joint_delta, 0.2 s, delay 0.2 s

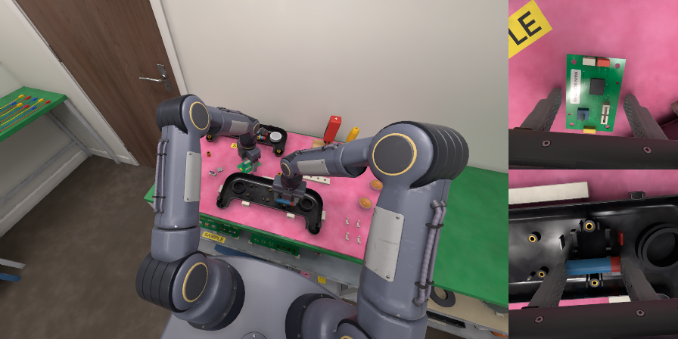R joints -29 52 -1 99 -26 42 50, 426 8 45, 0 0 -100, 1 -100 0, 64. L joints 2 55 1 76 -27 52 -19, 574 205 26, 0 0 -100, -58 -82 0, 75. Torso joints 530. Base. Camera 43 22 717, 58 17 -79, 29 -96 0

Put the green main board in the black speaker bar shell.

R501504499499500496500489 L500502500498500500500500 T499 B500500500
